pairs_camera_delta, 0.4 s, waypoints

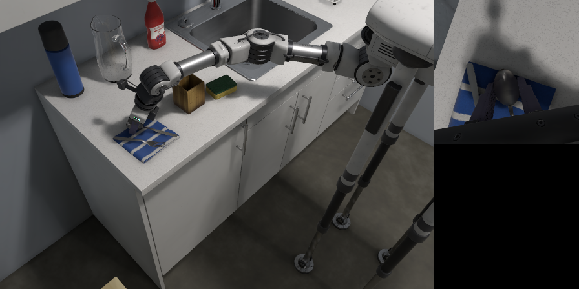R -263 -60 1211, -40 53 75, 22 -74 63, 35. Camera 909, 2 -64 -77

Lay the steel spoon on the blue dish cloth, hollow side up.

position x=+0 y=+2 z=+2 rotation rx=+0.0 ry=+0.0 rz=-0.1 grip=+11
